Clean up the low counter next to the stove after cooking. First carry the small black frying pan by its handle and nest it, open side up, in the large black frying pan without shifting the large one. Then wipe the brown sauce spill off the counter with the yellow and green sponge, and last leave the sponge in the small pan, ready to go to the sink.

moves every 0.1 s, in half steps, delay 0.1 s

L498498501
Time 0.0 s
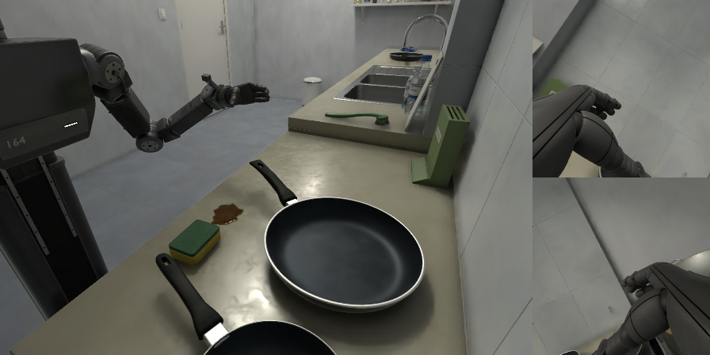C530 R413549301591517538542466416081t513490603i518589604m503590605r489590602l476588586e312594336 L487548449523506403409536481081t513510603i518411604m503411605r489410602l476412586e392593492

R498494501 L498494501
R498480501e502482499 L497480500e501482502
R497460500e502464499 L499460498e501464502
R497444500e500448497 L499444498e501448502
R497438500e502442496 L499436498e501442502
R498442501e500442500 L498442501e500442500
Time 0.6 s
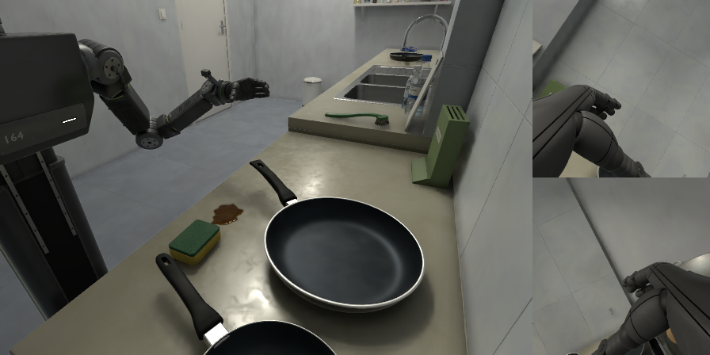C530 R413544301591517538542466416081t513490603i518589604m503590605r489590602l476588586e312591335 L487544449522507403409536481081t513510603i518411604m503411605r489410602l476412586e393589492

R500456500e497448505 L498456501e496450495
R500474500 L498474501
hold
hold
hold
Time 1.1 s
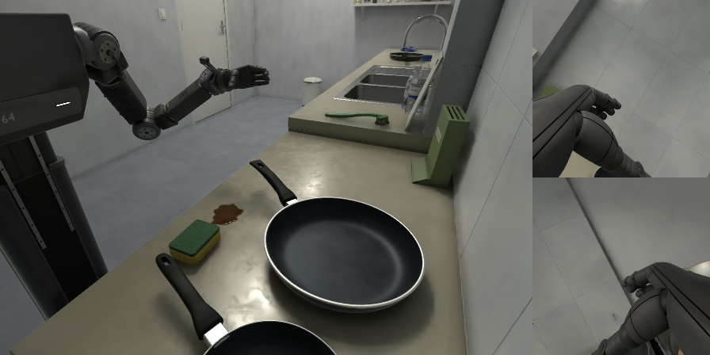C530 R413536301591517538542466416081t513490603i518589604m503590605r489590602l476588586e312582336 L487536449522506403409536481081t513510603i518411604m503411605r489410602l476412586e392581492

hold
L497502490502504493500t500495501i500505501m500505500r500505500l500503502
L493508477504508486500t500490501i500510501m500511500r500511500l500508504
L489518457506514476500t500492501i500506501m500512500r500512500l500509504
L486526444508518467500t500495500i500504500m500505500r500505500l500503501
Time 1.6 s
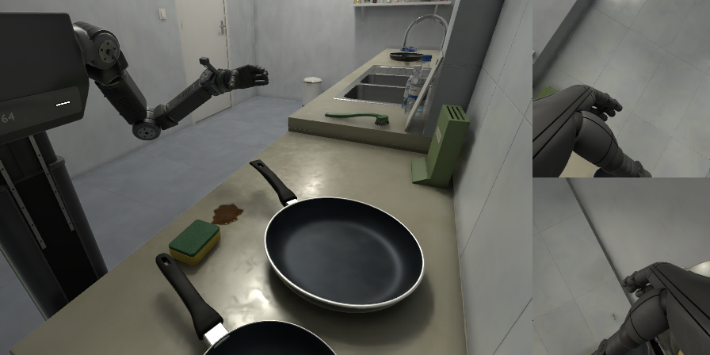C530 R413536301591517538542466416081t513490603i518589604m503590605r489590602l476588586e312582336 L487536448521507403409538483076t513505604i518417605m503416605r489416602l476416588e393581491

L484530432510522460500t500499500i500501500m500499500r500503500l500501501
L483532428511524457500t500490501i500505500m500501500l500501501
L480532425512526456500t500498500i500501500
L480532425511526454500t500496500i500501500
L480532425512526453500t500488500i500506501m500504500
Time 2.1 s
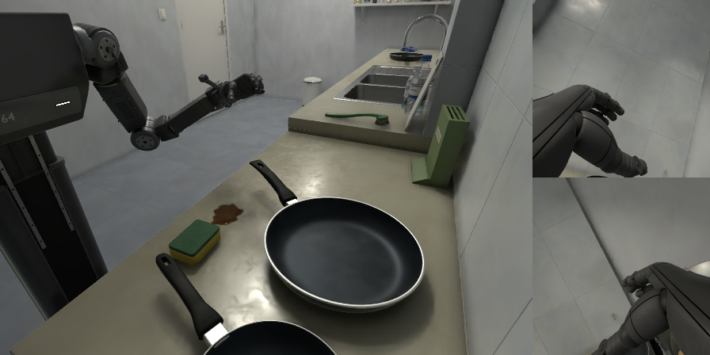C530 R413536301591517538542466416081t513490603i518589604m503590605r489590602l476588586e312582336 L484542436510509401420560498061t513496605i518423606m503422605r490423602l476421590e396587479

L480532425512526453500t500499500i500501500m500501500
L482532423514526454500t500505499
L482532423512526456500
L482532423512526456500m500499500
L480532425511526454500t500502500e537496479
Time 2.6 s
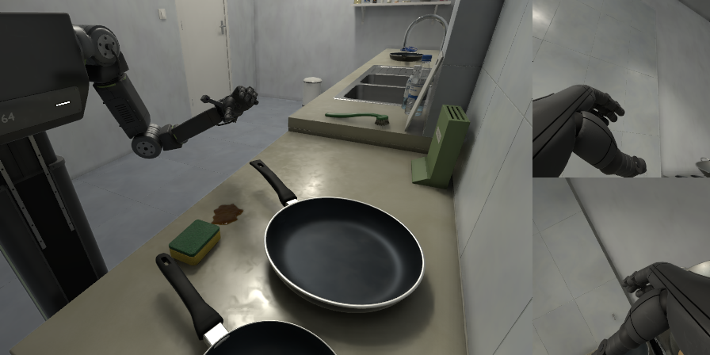C530 R413536301591517538542466416081t513490603i518589604m503590605r489590602l476588586e312582336 L480549421497517401442580516060t513496604i518424606m503424605r490423602l476422591e402589469

L479532423512526453500e541490502
L479532423514526454500e545484519
L480532425514526454500e550478528
L480532425512526456500e556474529
L479532426512526456500e559472526
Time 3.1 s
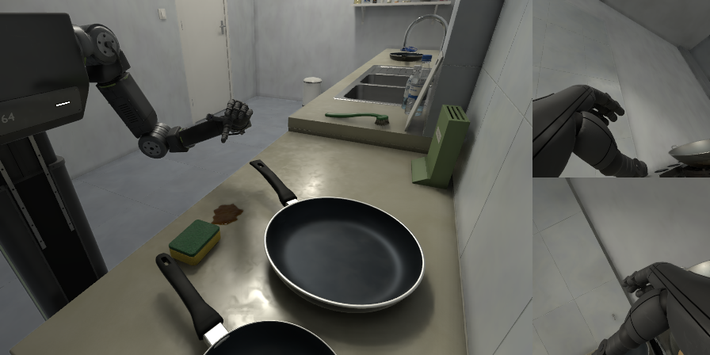C530 R413536301591517538542466416081t513490603i518589604m503590605r489590602l476588586e312582336 L477556406486527405472591530062t513498604i518423606m503423605r490423602l476422591e410587468

L479532426512526456500e563468522
L479532426512524456500e567466517
L479532426512524456500e565466502
L480532425514524454500e566466494
L479532423514526454500e569462488
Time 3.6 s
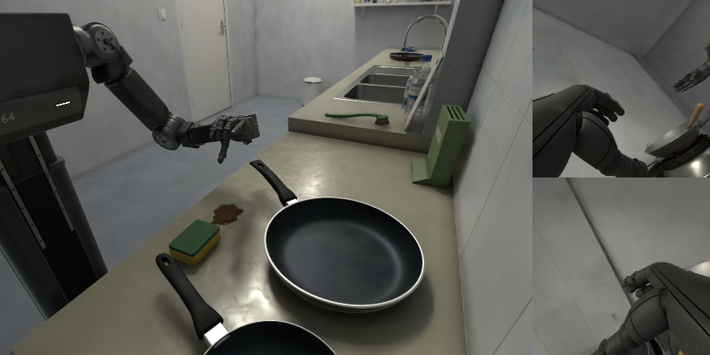C530 R413536301591517538542466416081t513490603i518589604m503590605r489590602l476588586e312582336 L473562391480539410506592539062t513498604i518423606m503423605r490423602l476422591e421581471

L479532423514526454500e568462481
L479532423512526453500e566460475
L478532424511524454500e562460468
L478532424511524454500e560460462
L478534424512524456500e556460458
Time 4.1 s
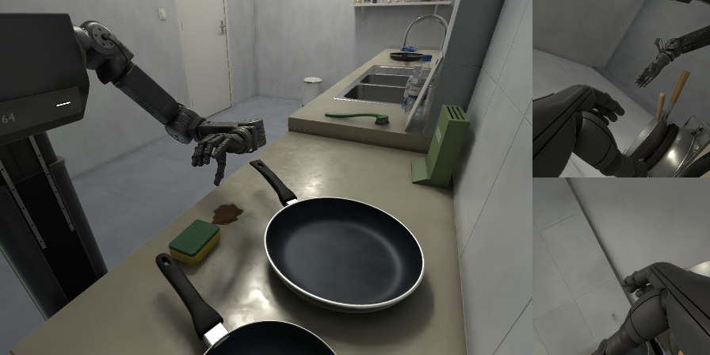C530 R413536301591517538542466416081t513490603i518589604m503590605r489590602l476588586e312582336 L469569376480553417539582542062t513498604i518423606m503423605r490423602l476422591e434574468

L478534424514526454500e555458450
L478538424514526454500e551456446
L478540424512526453500e543462437
L478544424512524453500e537464432
L478546424512524456500e533462430
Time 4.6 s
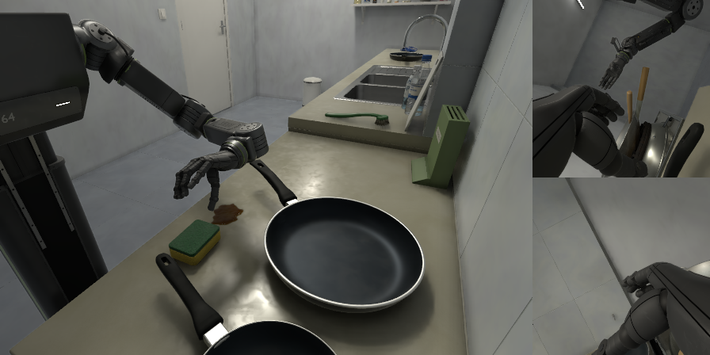C530 R413536301591517538542466416081t513490603i518589604m503590605r489590602l476588586e312582336 L465578360484566426570560538062t513498604i518423606m503423605r490423602l476422591e445566456

L479548426512524456500e527464427
L480550430512524458500e520468425
L482542442509520464500
L486532456508516472500
R497498503 L491518474
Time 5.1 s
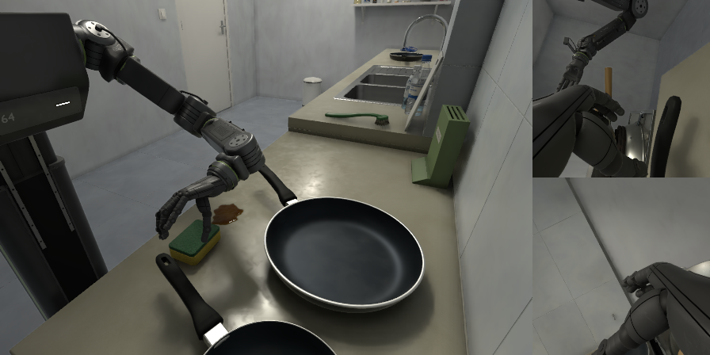C530 R413536301591517538542466416081t513490603i518589604m503590605r489590602l476588586e312582336 L462587347492574433588536530062t513498604i518423606m503423605r490423602l476422591e449560443

L495510488502504490500
hold
hold
hold
L497498503
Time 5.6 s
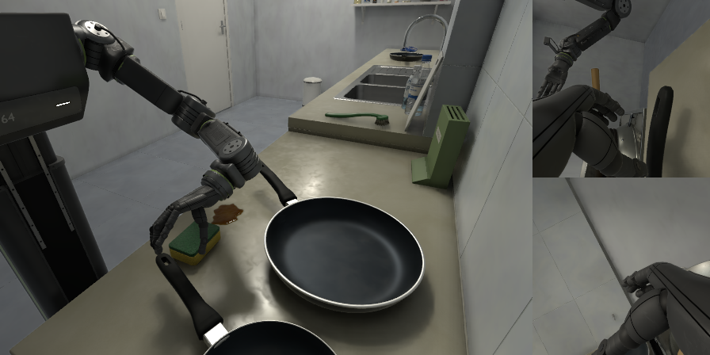C530 R413536301591517538542466416081t513490603i518589604m503590605r489590602l476588586e311582336 L461589344495575434591530528062t513498604i518423606m503423605r490423602l476422591e449560441

hold
hold
L496514495
L492532488
L487552479
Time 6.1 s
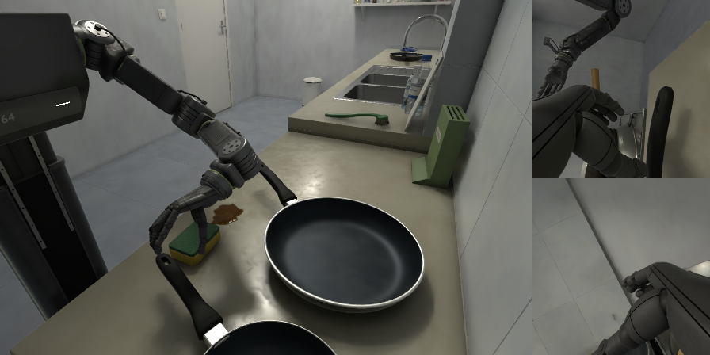C530 R413536301591517538542466416081t513490603i518589604m503590605r489590602l476588586e311582336 L461590344495575434591530528062t513498604i518423606m503423605r490423602l476422591e448560440

L484562475e487506466
L482562473e489502465
L484556475
L486550478
L486546478
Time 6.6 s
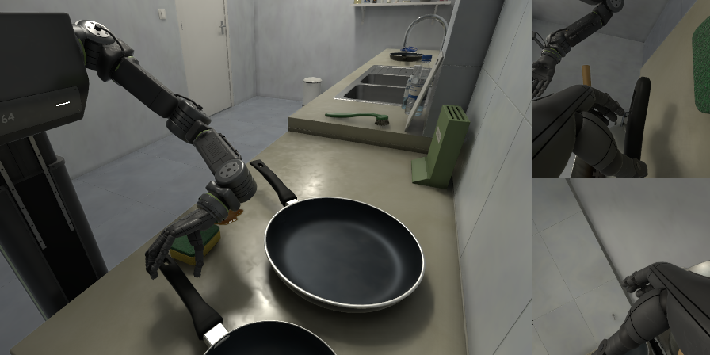C530 R413536301591517538542466416081t513490603i518589604m503590605r489590602l476588586e311582336 L459600339495575434591530528062t513498604i518423606m503423605r490423602l476422591e446561435

L486542480
L487536482
L490526488
hold
hold
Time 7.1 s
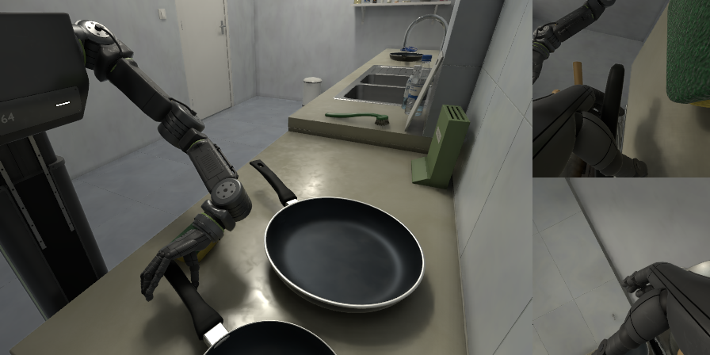C530 R413536301591517538542466416081t513490603i518589604m503590605r489590602l476588586e311582336 L457608335495575434591530528062t513498604i518423606m503423605r490423602l476422591e443562428

L498500501
hold
hold
hold
hold
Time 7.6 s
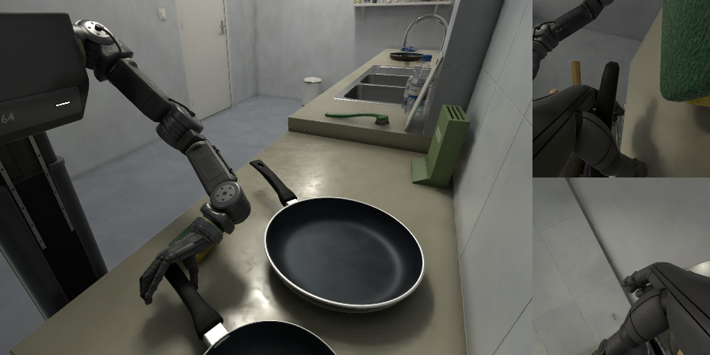C530 R413536301591517538542466416081t513490603i518589604m503590605r489590602l476588586e311582336 L456609335495575434591530528062t513498604i518423606m503423605r490423602l476422591e443562427

L498496504
hold
hold
hold
hold
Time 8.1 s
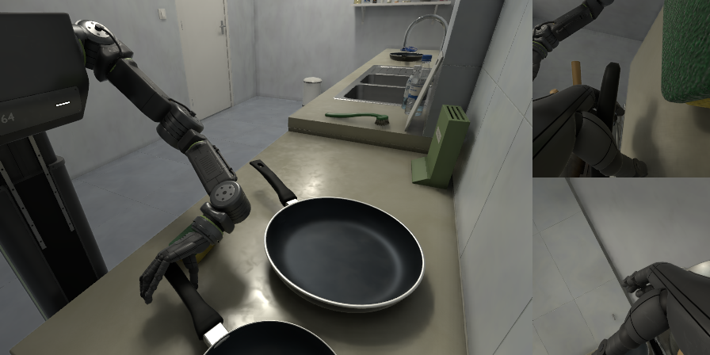C530 R413536301591517538542466416081t513490603i518589604m503590605r489590602l476588586e311582336 L456609335495575435591530528062t513498604i518423606m503423605r490423602l476422591e443563428

Lt502487500i500512500m500512500r500512500l498501500
Lt503475501i501512501m499509502r498511501l497512503
Lt502475499i502515499m500514497r498514499l498514503
Lt502477498i501515498m500514497r499514497l499514502
Lt502482497i500514497m501514496r501514497l501513501
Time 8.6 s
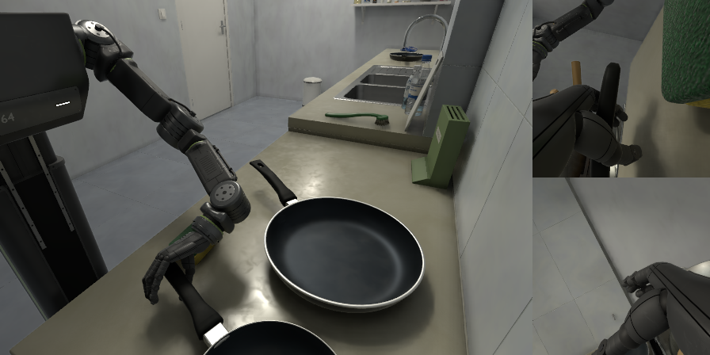C530 R413536301591517538542466416081t513490603i518589604m503590605r489590602l476588586e311582336 L456609335495575434591530528024t515474605i519439606m503437604r488438602l474434593e443563428

Lt502487497i499514496m501513495r502513496l502513500
Lt502484494i499513495m501512494r502512495l504512499
Lt501480491i499513494m500512493r502512494l505512498
Lt500479489i499512493m500511492r501511493l505511497
Lt499478488i498512493m500510491r501511492l504511496
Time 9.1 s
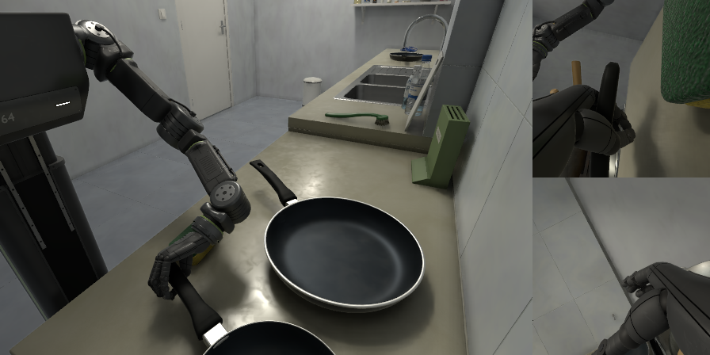C530 R413536301591517538542466416081t513490603i518589604m503590605r489590602l476588586e311582336 L456609335495575435591530528000t518461602i519453602m504456597r490457595l478452593e443563428

Lt498478488m500509491r501510492l503508496
Lt498478487m500508490r501510491l503506496
Lt495499499m501508490r501509491l503505496
Lt497499500m501506491l503507495
L500494503t498497499m500504492r501506493l504508494
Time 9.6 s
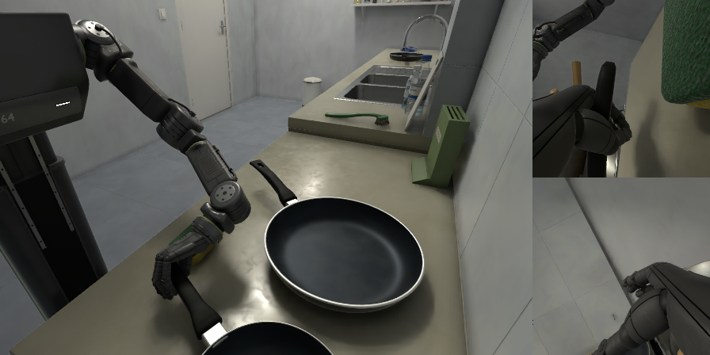C530 R413536301591517538542466416081t513490603i518589604m503590605r489590602l476588586e311582336 L456609335494576435591531528000t515460602i517453601m504470584r491465589l482463588e443563428

L498476504t499492498r501505495
L498450504497498497500t500487496m500501494r501504496
L499418511496496495500t501483494i500508495m500501494
L501394520495494494500e533484564
L505394525492494494500t499492497m500502493e533482564
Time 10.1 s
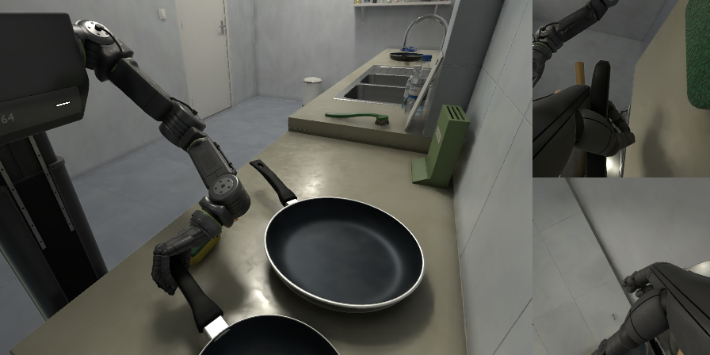C530 R413536301591517538542466416081t513490603i518589604m503590605r489590602l476588586e311582336 L456604335495576435591530528000t515465604i516457599m504472579r492467588l482466586e444562431

L504408526492494494500t501488494e528482555
L503440519t502483491e517490535
Lt503479490e508494519
Lt503477489r500502498
Lt503478489i502509495r500501498l502503497
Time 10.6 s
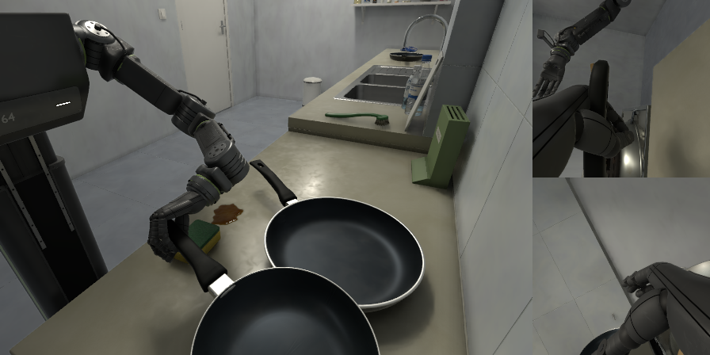C530 R413536301591517538542466416081t513490603i518589604m503590605r489590602l476588586e311582336 L457589339499574433590529531000t515464603i515457598m505473577r492469587l483467585e449559440

hold
hold
L503494510495494497500
L510492518493486498500
L519490531490474498500
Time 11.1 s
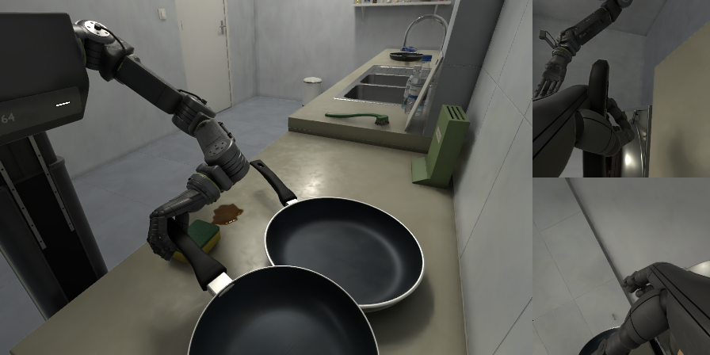C530 R413536301591517538542466416081t513490603i518589604m503590605r489590602l476588586e311582336 L457588339499574433590530531000t517462602i519456599m505473576r492469587l483467585e449559440

L527486540489464499500
L533486545487456500500
L538486544487452500500
L540488537487452500500
L540490529490452501500
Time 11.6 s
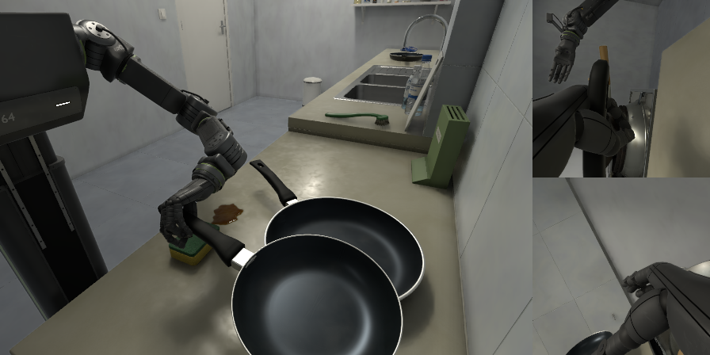C530 R413536301591517538542466416081t513490603i518589604m503590605r489590602l476588586e311582336 L463586345513571431581533549000t517462602i519456599m505473576r492469587l483467585e448562453

L544492518492450499500e498498547
L546496511495450497500
L549498503496450495500
L549500495497450497500
L552500490497450497500
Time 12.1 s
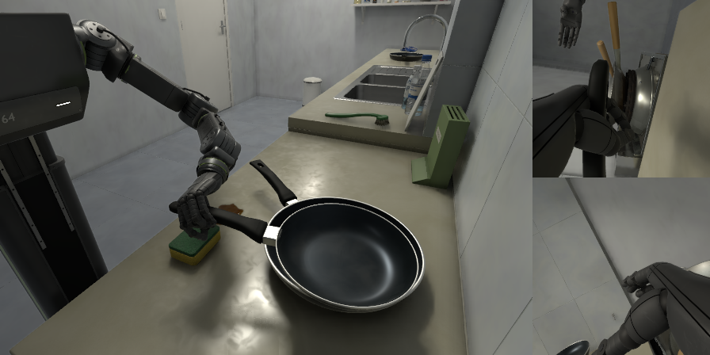C530 R413536301591517538542466416081t513490603i518589604m503590605r489590602l476588586e311582336 L473586349536569437558536573000t517462602i519456599m505473576r492469587l483467585e448562462

L551502486497450497500
L551510486499450496500
L549526487499452496500
L543552495500462497500
L531578502499474498500
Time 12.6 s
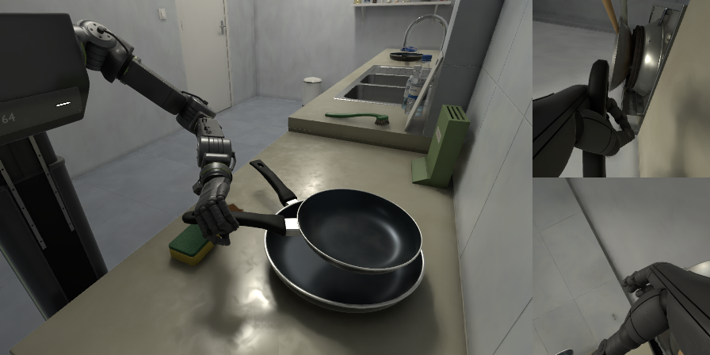C530 R413536301591517538542466416081t513490603i518589604m503590605r489590602l476588586e311582336 L484588346553569451532538587000t517462602i519456599m505473576r492469587l483467585e443568457

L518582506500486500500
L509574508
L504558505502496499500
L503544503502498499500
hold
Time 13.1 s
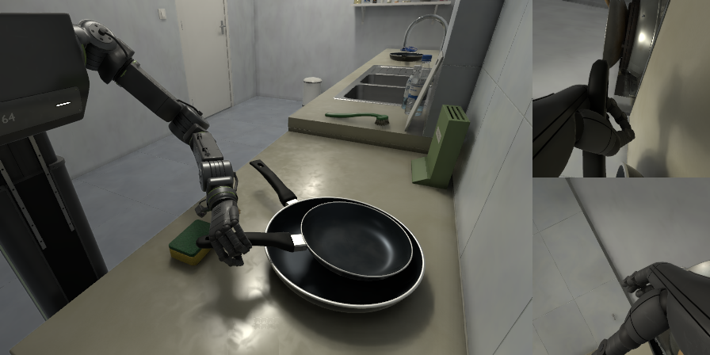C530 R413536301591517538542466416081t513490603i518589604m503590605r489590602l476588586e311582336 L487602347555570455523539589000t517462602i519456599m505473576r492469587l483467585e440571455

L500512503
hold
hold
L500498503502500496500
hold
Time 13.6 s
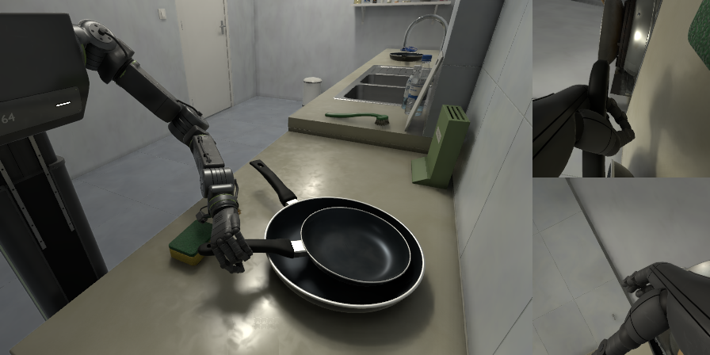C530 R413536301591517538542466416081t513490603i518589604m503590605r489590602l476588586e311582336 L488605347555570455523539589000t517462602i519456599m505473576r492469587l483467585e440571454

Lt499494497i501495502m500498507r499494506l499493504
L498498501502500496500t496516501i500494500m500493510r499490508l500489505
Lt494525503i500491502m500493510r499489508l500488505
Lt494532503i498491501m499492509r500488507l501488503
L498500501500500500500t495529500i498486503m500491509r500488506l501487502
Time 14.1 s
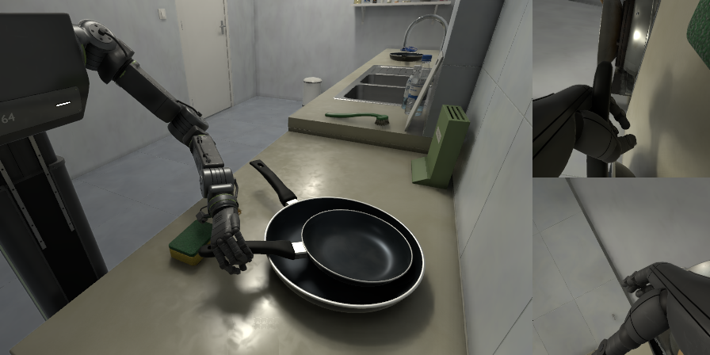C530 R413536301591517538542466416081t513490603i518589604m503590605r489590602l476588586e311582336 L488605347556570456523538590010t513480605i519448600m505467586r491458595l482456591e440571454

Lt496519499i499486503m500490509r500487505l500487502
Lt497512499i500487502m501489508r499486504l499487501
Lt498505499i500491501m499488507r499486503l498487500
Lt499501500i500494501m499488506r499487501l498488499
Lm499487505r500488500l498492499
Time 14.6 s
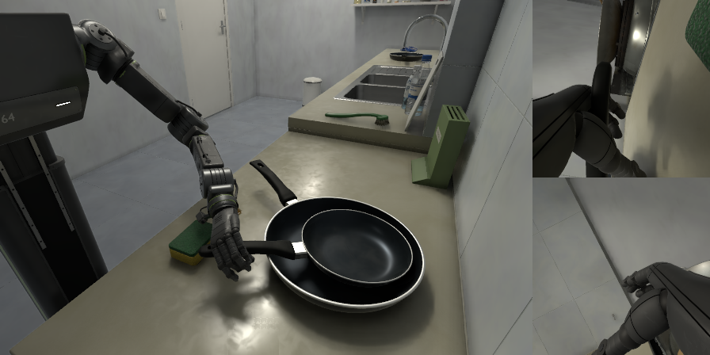C530 R413536301591517538542466416081t513490603i518589604m503590605r489590602l476588586e311582336 L488605347556570456523538590051t508505604i518429604m505452598r490438603l480437593e440571454

Li500497501m500487504r500489499l498494499
Li500497501m500486504
Lm500486502
Lm500488500l500499500
Ll500499500
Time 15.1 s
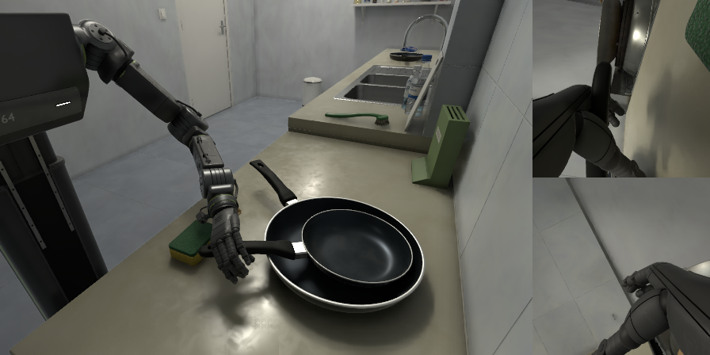C530 R413536301591517538542466416081t513490603i518589604m503590605r489590602l476588586e311582336 L488605347556570456523538590065t508505604i518424605m504431606r490424602l478427592e440571454

L498496504t505499500i500494500m500491500r500494500l500493498
L492482512t505505499i500489499m500487500r500489500l499489496
L483464523498500501500t504506499i500489499m500488500r500488500l499490496
L470442533498498504500l499492496
L461426538497496508500
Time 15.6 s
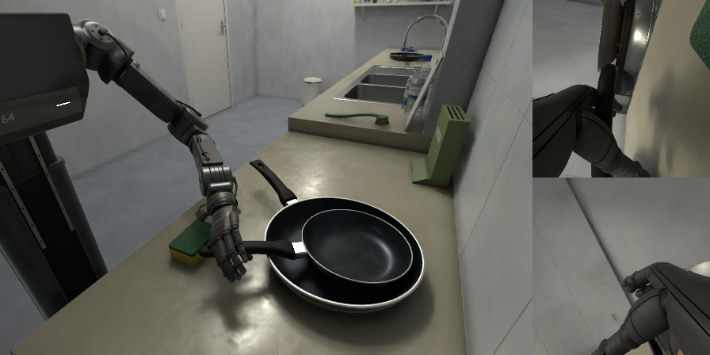C530 R413536301591517538542466416081t513490603i518589604m503590605r489590602l476588586e311582336 L487603348556570456523538590081t512508604i518413605m504413605r490413602l477417588e439571456

L457420529493490519500t500501500
L453422519491484529500
L455436509487478537500
L461450510487476540500
L469468516487474543500
